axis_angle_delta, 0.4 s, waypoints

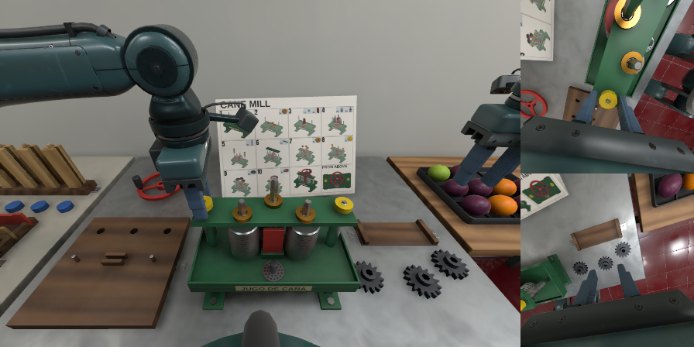R 388 -375 212, 0 0 -100, -7 -100 0, 37. L 354 98 187, 0 -1 -100, -99 -10 0, 37. Base. Head 0 38. Camera 116 0 432, 79 0 -61, 0 -100 0

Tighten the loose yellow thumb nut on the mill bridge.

right position: 0.0 0.0 0.0
left position: 0.0 0.0 0.0; rotation: 0.00 0.01 1.00 51.6
head: -0.1 0.0
